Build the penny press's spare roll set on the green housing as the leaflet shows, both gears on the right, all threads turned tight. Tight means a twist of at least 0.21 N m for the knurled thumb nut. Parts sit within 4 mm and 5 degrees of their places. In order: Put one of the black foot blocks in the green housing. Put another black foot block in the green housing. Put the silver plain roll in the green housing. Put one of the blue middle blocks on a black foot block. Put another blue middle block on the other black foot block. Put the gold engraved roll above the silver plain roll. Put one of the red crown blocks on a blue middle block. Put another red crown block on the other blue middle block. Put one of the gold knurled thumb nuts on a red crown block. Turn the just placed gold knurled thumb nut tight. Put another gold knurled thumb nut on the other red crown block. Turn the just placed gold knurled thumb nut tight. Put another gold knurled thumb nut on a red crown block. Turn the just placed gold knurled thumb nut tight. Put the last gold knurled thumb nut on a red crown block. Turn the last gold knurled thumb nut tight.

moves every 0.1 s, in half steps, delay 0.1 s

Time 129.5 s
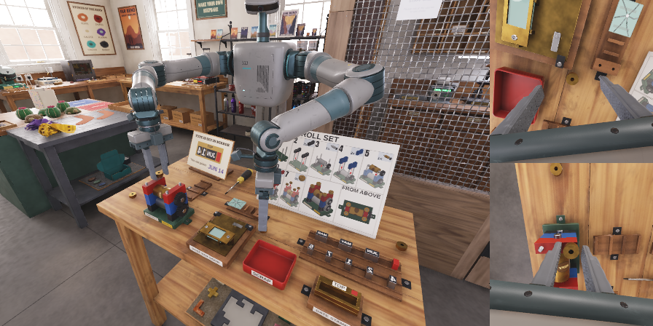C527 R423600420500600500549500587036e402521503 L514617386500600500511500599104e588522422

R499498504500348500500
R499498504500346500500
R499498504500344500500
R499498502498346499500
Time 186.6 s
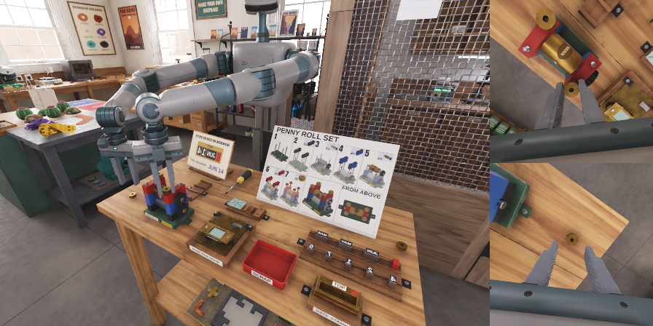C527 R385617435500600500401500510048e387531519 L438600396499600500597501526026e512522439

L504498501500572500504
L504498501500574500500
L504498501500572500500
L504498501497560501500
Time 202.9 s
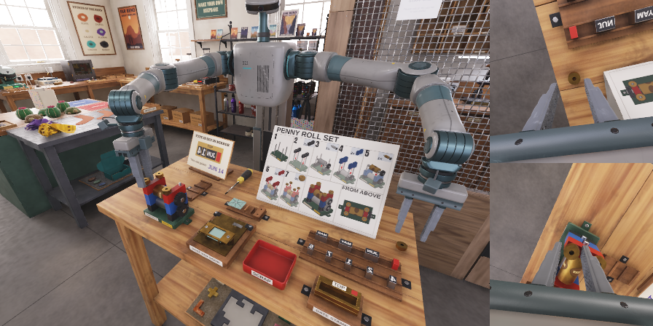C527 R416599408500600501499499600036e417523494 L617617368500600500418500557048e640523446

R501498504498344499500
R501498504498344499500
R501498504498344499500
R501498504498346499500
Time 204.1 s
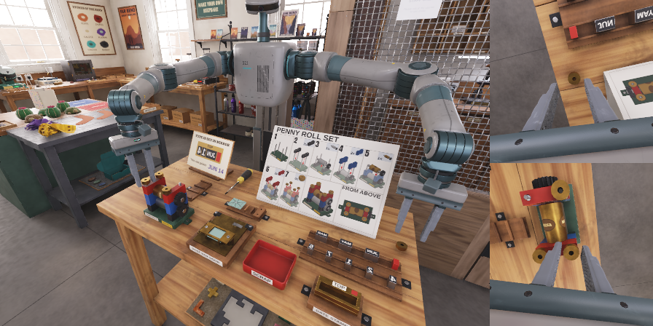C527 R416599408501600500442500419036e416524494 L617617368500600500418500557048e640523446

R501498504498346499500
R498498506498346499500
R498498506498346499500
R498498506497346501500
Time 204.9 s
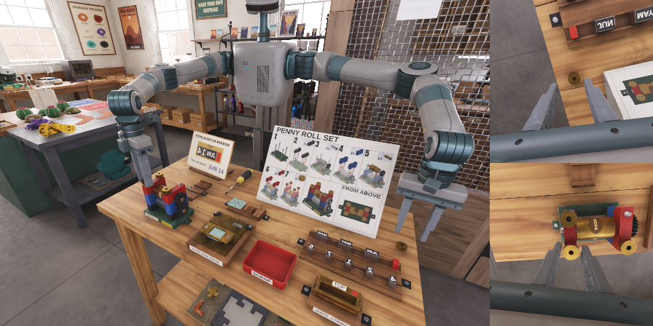C527 R416599408501600500584499445036e418524494 L617617368501600500418500557048e640523446

hold
hold
hold
hold
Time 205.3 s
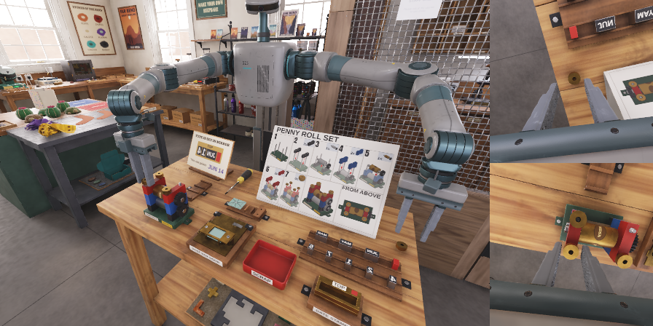C527 R416599408501600501590500456036e418524494 L617617368501600500418500557048e640523446

R500498506500506500464
R500498506500520500500
R500498506500558500500
R501498504500600500500
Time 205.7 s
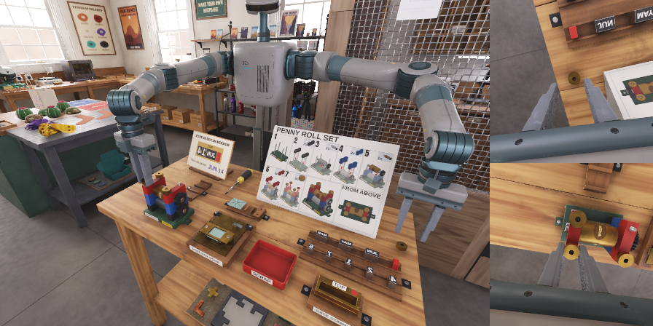C527 R416599408501600501585500447026e418524494 L617617368501600500418500557048e640523446

R501498504500632500500
R501498504500646500500
R501498504500652500500
R501498504500654500500
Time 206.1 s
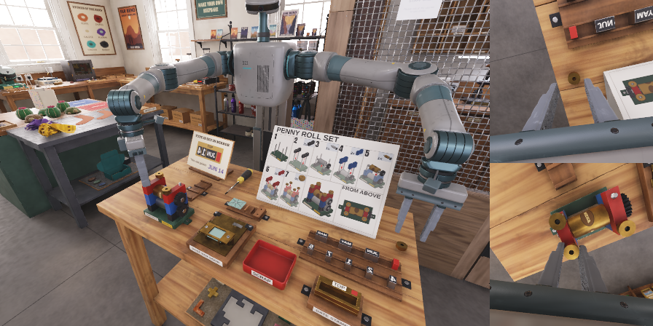C527 R416599408501600500528500404026e417524494 L617617368501600500418500557048e640523446

R501498504500654500500
R501498504503654499500
R501498503503656499500
R501498503503656499500
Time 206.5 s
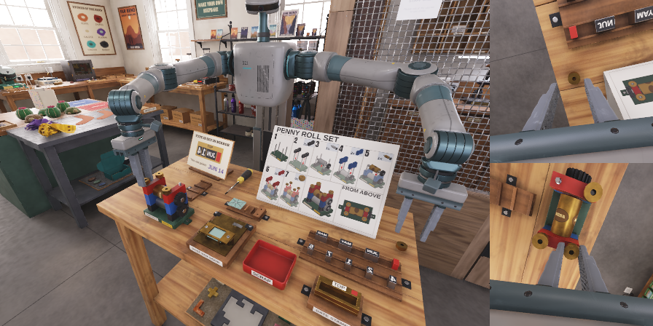C527 R416599408501600500448500415026e417524494 L617617368500600500418500557048e640523446

R501498503500656500500
R501498503500654500500
R501498503500654500500
R501498503500654500500
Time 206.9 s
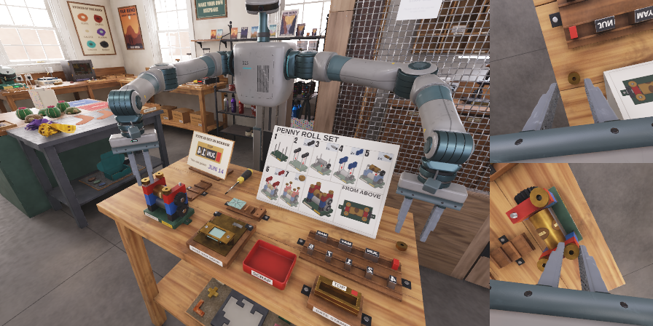C527 R416599409501600500402500481026e417524494 L617617368501600500418500557048e640523446

R501498503500656500500
R501498503500656500500
R501498503500656500500
R499498502500654500500
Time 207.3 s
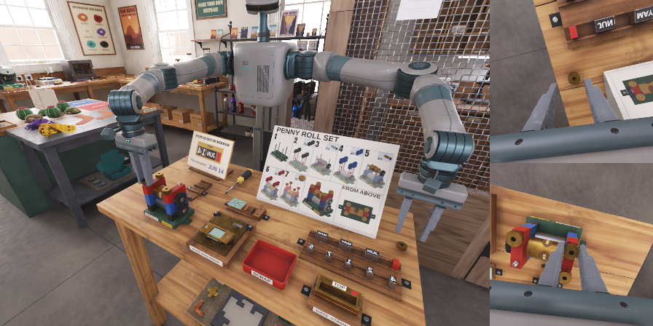C527 R416599408500600500421500561026e417524494 L617617368501600500418500557048e640523446

R499498504502654501500
R499498504502654501500
R499498504502654501500
R501498504502656501500
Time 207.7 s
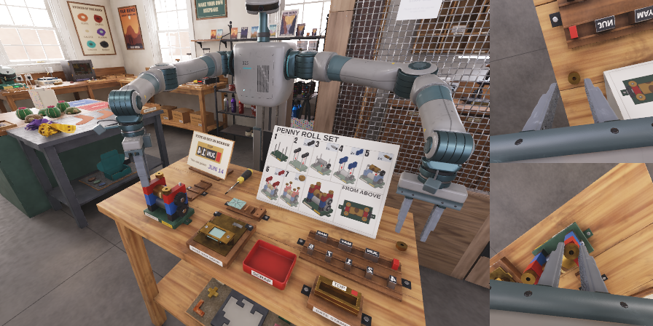C527 R416599408500600500491500600026e417524494 L617617368500600500418500557048e640523446

R501498504502656501500
R501498504502656501500
R501498504502654501500
R501498504500646500500
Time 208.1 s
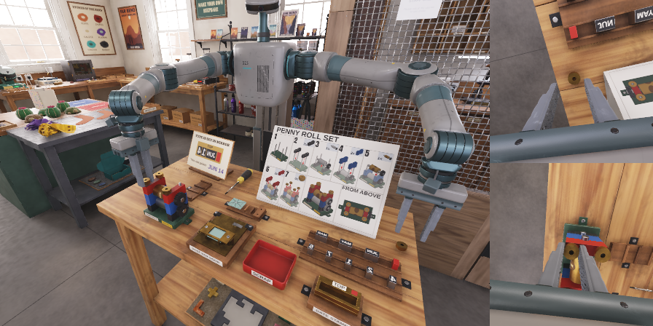C527 R416599408500600500568500573026e418524494 L617617368501600500418500557048e640523446

R501498504500608500500
R501498504500564500500
hold
hold
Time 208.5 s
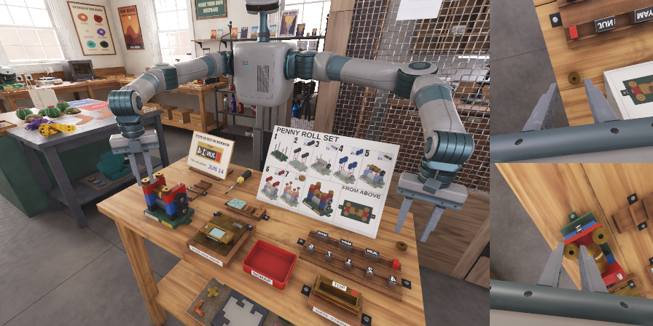C527 R416599408500600501594500535026e418524494 L617617368501600500418500557048e640523446

hold
hold
R501498504500492500510
R501498504500478500500
R501498504498438499500
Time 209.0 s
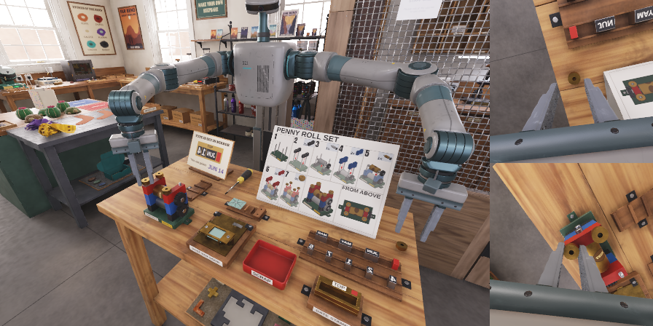C527 R416599408500600501594500535036e418524493 L617617368501600500418500557048e640523446

R500498506498398499500
R498498506498368499500
R498498506500354500500
R498498506500348500500
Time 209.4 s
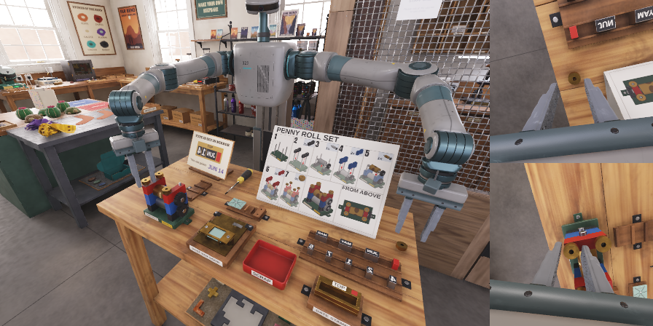C527 R416599408500600500564500577036e417524494 L617617368501600500418500557048e640523446

R501498504500346500500
R501498504498344499500
R501498504498346499500
R500498506498346499500
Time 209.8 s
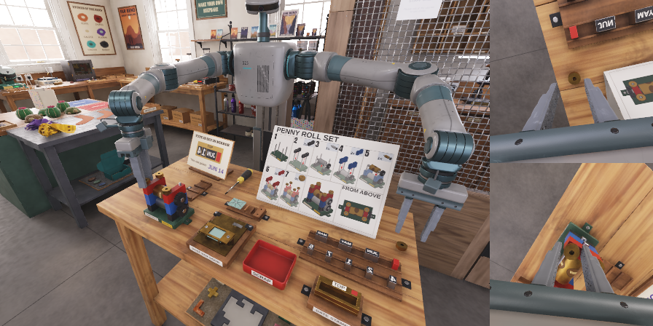C527 R416600408500600500486500599036e417524494 L617617368500600500418500557048e640523446

R498498506498346499500
R501496504498344499500
R501496504498344499500
R501496504498346499500
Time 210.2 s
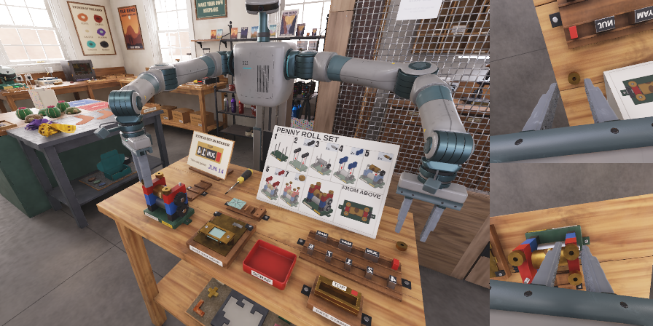C527 R416600408500600500417500556036e417524494 L617617368501600500418500557048e640523446

R501498504498346499500
R501498504498346499500
R501498504498344499500
R501498504498344499500
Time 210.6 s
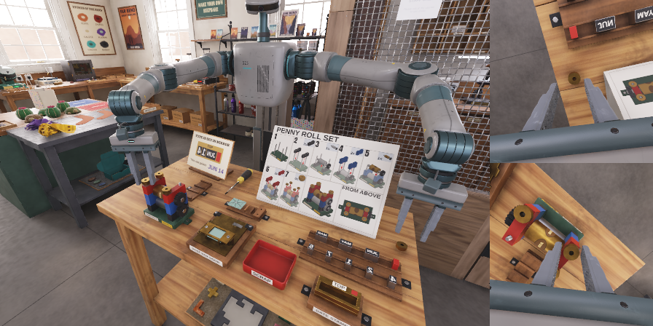C527 R416599408501600500403501477036e417524494 L617617368501600500418500557048e640523446

R500498506498346499500
R500498506497346501500
R500498506497346501500
R498498506497346501500
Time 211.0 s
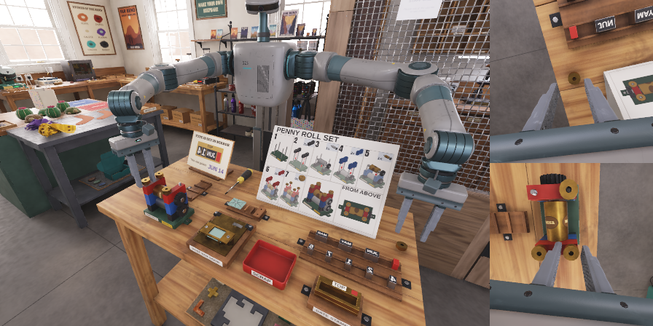C527 R416600408501600500452500412036e416524494 L617617368500600500418500557048e640523446

R501498504500346500500
R501498504500346500500
R502498505500344500500
R500498506498344499500
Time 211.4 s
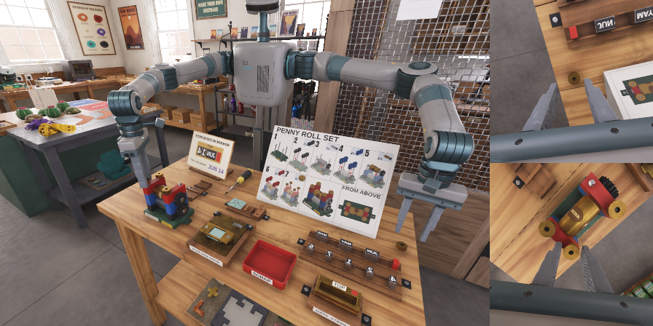C527 R416600408501600500533500405036e417524494 L617617368501600500418500557048e640523446

R498496506498352499500
R498496506498392499500
R498496506500438500500
R501498504
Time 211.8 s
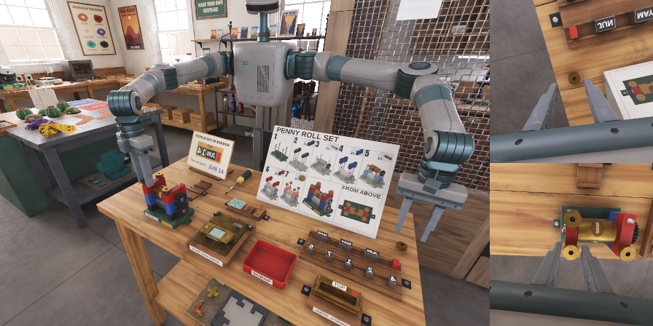C527 R416599408501600500587499451036e417524494 L617617368501600500418500557048e640523446

R501498504
hold
hold
R500498506500508500464
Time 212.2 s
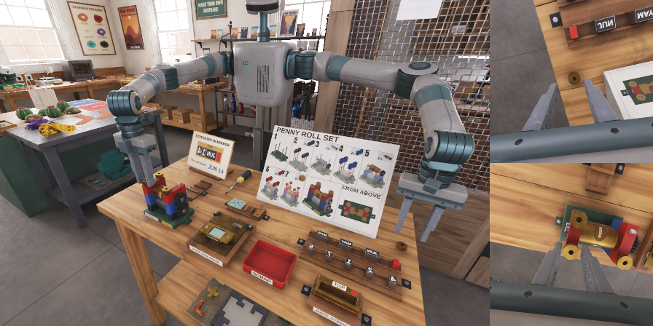C527 R416599408501600501590500457036e418524493 L617617368500600500418500557048e640523446

R500498506500522500500
R501498504500562500500
R501498504500602500500
R501498504500632500500
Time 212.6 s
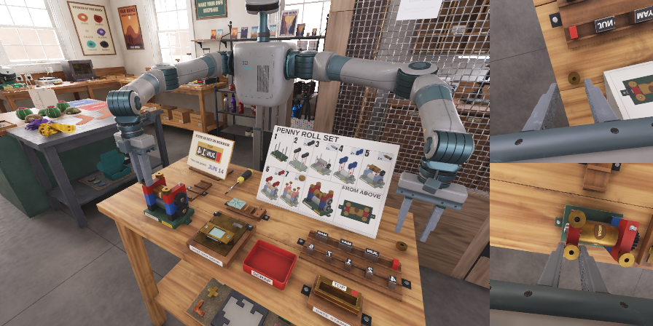C527 R416600408501600501581500442026e418524494 L617617368501600500418500557048e640523446

R501498504500646500500
R501498504500652500500
R501498504502654501500
R501498504502656501500
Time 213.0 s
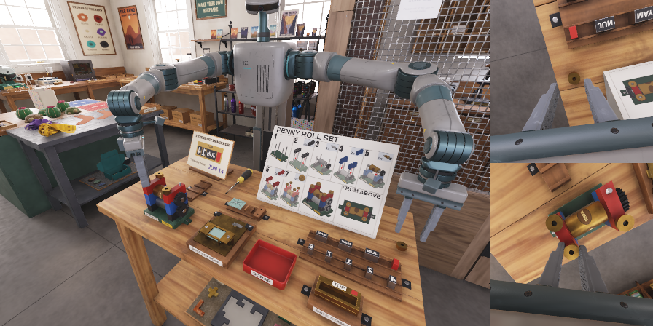C527 R416600408501600500518500402026e417524494 L617617368501600500418500557048e640523446

R501498504502654501500
R501498503500654500500
R501498503500654500500
R501498503500656500500
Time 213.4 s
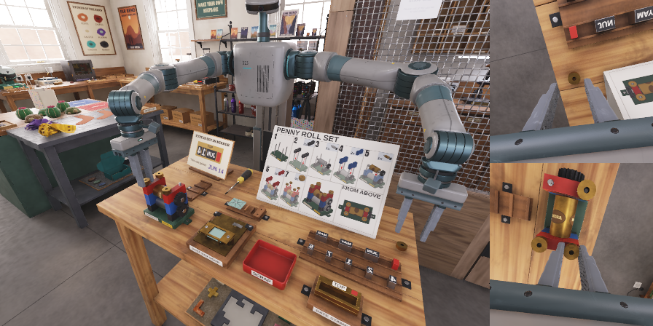C527 R416600408501600500439500421026e417524494 L617617368500600500418500557048e640523446

R501498503500656500500
R501498503500656500500
R501498503500654500500
R501498503500654500500
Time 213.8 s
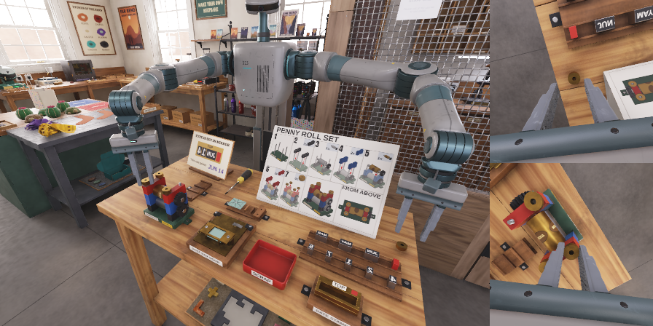C527 R416600409500600500400500492026e417524494 L617617368501600500418500557048e640523446

R501498503500654500500
R501498503500656500500
R501498503500656500500
R499498504500656500500
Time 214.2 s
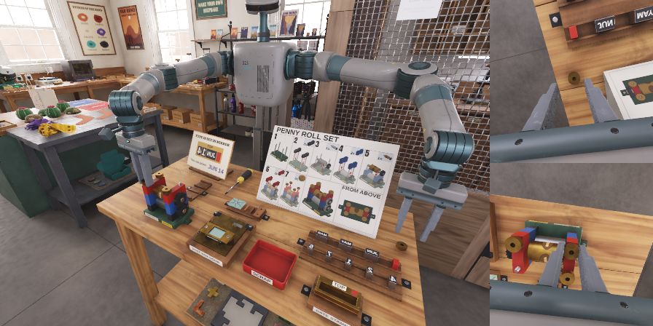C527 R416600408500600500427500568026e417524494 L617617368501600500418500557048e640523446

R499498504500654500500
R499498504502654501500
R499498504502654501500
R501498504502656501500
